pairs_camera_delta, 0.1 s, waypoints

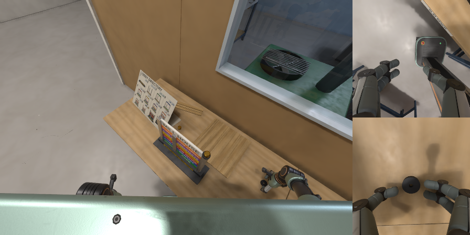R 540 401 850, 0 55 83, 68 -61 41, 46, tips 0 -33 129, 12 31 131, -12 31 131. L -250 359 604, -3 55 83, 100 7 -1, 49, tips 0 34 146, 12 -32 146, -12 -32 146. Base. Camera 942, 0 -55 -83

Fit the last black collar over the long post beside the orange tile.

R: position x=-1 y=+5 z=+8 rotation rx=-0.1 ry=+0.4 rz=-0.3 thumb thumb_x=+0 thumb_y=+0 thumb_z=+0 index index_x=+0 index_y=+0 index_z=+0 middle middle_x=+0 middle_y=+1 middle_z=+0 | L: position x=-1 y=+1 z=+0 rotation rx=+0.0 ry=-0.3 rz=-0.4 grip=+1 thumb thumb_x=+0 thumb_y=-1 thumb_z=+0 index index_x=+0 index_y=+0 index_z=+0 middle middle_x=+0 middle_y=+0 middle_z=+0 | base forward=+0 left=+1 turn_left=+0.0
